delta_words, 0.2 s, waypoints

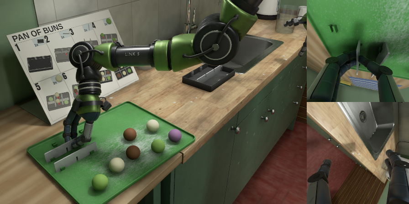R 605 412 1251, -17 77 62, -20 -64 74, 126, tips 0 -75 146, 12 74 147, -12 74 147. L -225 511 665, -41 90 -18, 65 14 -74, 0, tips 0 8 144, 12 -6 146, -12 -6 146. Base. Camera 540, 0 50 87, 100 1 0

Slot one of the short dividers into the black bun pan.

R right 0i500500500m500500500 L right 1 up 20 away 1 tipaway 0t500478487i500517491m500518490 B500500500
